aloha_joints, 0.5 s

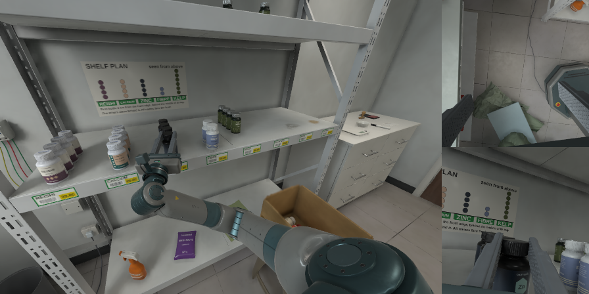R joints 44 20 -44 122 -56 -94 -133, 680 -266 863, 76 -58 28, -60 -80 -1, 38. L joints -19 146 19 48 138 -115 -11, 503 552 1104, 0 0 -100, 0 -100 0, 128. Torso joints 603. Base. Head -40 28. Camera 125 -57 1107, 68 -57 -46, -64 -77 0
[-0.325, 2.544, 0.331, 0.839, 2.405, -2.012, -0.195, 1.00, 0.771, 0.351, -0.761, 2.136, -0.976, -1.642, -2.324, 0.30, 0.603, 0.000, 0.000, 0.000, -0.700, 0.480]

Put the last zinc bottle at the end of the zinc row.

[-0.325, 2.544, 0.331, 0.839, 2.405, -2.012, -0.195, 1.00, 0.769, 0.355, -0.759, 2.140, -0.972, -1.642, -2.327, 0.40, 0.603, 0.000, 0.000, 0.000, -0.699, 0.480]
